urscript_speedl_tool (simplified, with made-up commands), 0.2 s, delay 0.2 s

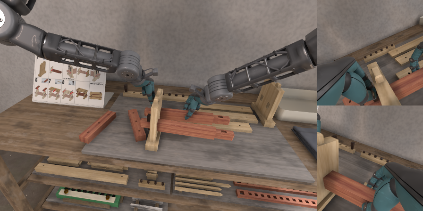R 139 426 637, -33 94 2, 6 0 100, 25, tips 15 26 124, 23 67 125, 6 66 125, -10 43 56. L -11 377 655, 25 97 -4, -14 0 -99, 0, tips 15 -39 125, 19 -48 125, 6 -44 71, -10 -40 63. Base. Camera 544, 2 52 85, 100 -4 0

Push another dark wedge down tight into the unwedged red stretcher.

right: speedl(in_tool([0.000, 0.000, 0.000, 0.00, 0.00, 0.00]), a=5)
right: rq_move(228)
right: set_thumb([-0.006, 0.002, 0.000])
right: set_index([0.000, 0.000, 0.000])
right: set_middle([0.000, 0.000, 0.000])
right: set_ring([0.000, 0.000, 0.000])
left: speedl(in_tool([-0.004, -0.003, 0.021, 0.00, 0.00, 0.00]), a=5)
left: rq_move(255)
left: set_thumb([0.000, 0.000, 0.000])
left: set_index([0.000, 0.000, 0.000])
left: set_middle([0.000, 0.000, -0.014])
left: set_ring([0.000, 0.000, -0.007])
set_base([0.000, 0.000, 0.00])
